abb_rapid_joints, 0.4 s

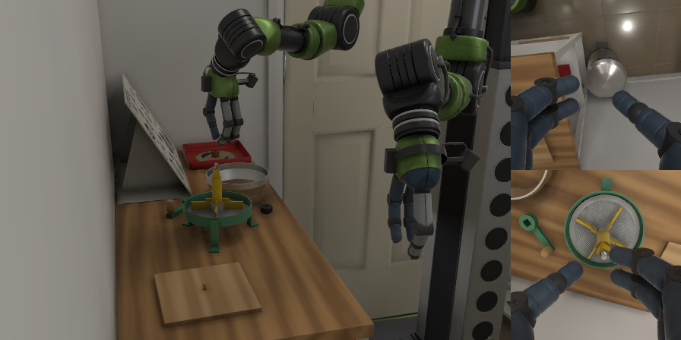R joints -40 35 64 -43 -106 -83, 571 92 227, 4 -3 -100, -41 91 -5, 23, tips 0 -20 145, 12 20 146, -12 20 146. L joints 48 9 101 -21 -76 -149, 383 611 208, 0 0 -100, 17 99 0, 30, tips 0 24 146, 12 -23 147, -12 -23 147. Torso joints 774. Base. Camera 737 1267 569, -19 -92 -34, -98 20 -1
T_ROB_R: MoveAbsJ [-40.3,35.1,64.1,-43.2,-106.5,-83.4], vmax, fine, tool0;
T_ROB_R: g_MoveTo 23.1;
T_ROB_R: Set_thumb [0.0,-20.2,144.7];
T_ROB_R: Set_index [11.5,20.2,145.9];
T_ROB_R: Set_middle [-11.5,20.0,146.1];
T_ROB_L: MoveAbsJ [47.9,8.9,101.3,-20.7,-75.8,-148.7], vmax, fine, tool0;
T_ROB_L: g_MoveTo 29.6;
T_ROB_L: Set_thumb [0.0,23.8,145.7];
T_ROB_L: Set_index [11.5,-23.1,146.5];
T_ROB_L: Set_middle [-11.5,-22.7,146.7];
Set_torso [773.6];
Set_base [0.0,0.0,0.0];

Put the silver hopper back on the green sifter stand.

T_ROB_R: MoveAbsJ [-42.9,14.3,88.1,-51.7,-98.3,-97.4], vmax, fine, tool0;
T_ROB_R: g_MoveTo 22.2;
T_ROB_R: Set_thumb [0.0,-20.5,145.6];
T_ROB_R: Set_index [11.5,18.2,145.9];
T_ROB_R: Set_middle [-11.5,19.3,147.0];
T_ROB_L: MoveAbsJ [47.8,9.0,101.2,-20.8,-75.8,-148.7], vmax, fine, tool0;
T_ROB_L: g_MoveTo 29.9;
T_ROB_L: Set_index [11.5,-23.3,146.5];
T_ROB_L: Set_middle [-11.5,-22.7,146.6];
Set_base [0.0,0.2,0.0];
